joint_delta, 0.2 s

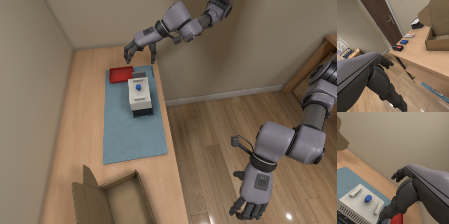R joints -15 13 119 -25 -61 48, 428 -401 266, 28 -17 -95, 77 -55 32, 91, tips 15 -6 124, 25 99 126, 5 100 125, -11 40 66, -27 37 60. L joints 17 -3 82 161 60 -149, 599 164 162, 10 -3 -99, -90 -43 -7, 96, tips 15 12 123, 26 -105 124, 5 -106 125, -16 -106 122, -40 -102 103. Torso joints 777. Base. Camera 782 39 749, -41 -33 -85, -63 77 0

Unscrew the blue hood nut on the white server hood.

R599416400398396580482t500511500i499490500m500489500r500499500l500500500 L500500500501500500500 B500500500
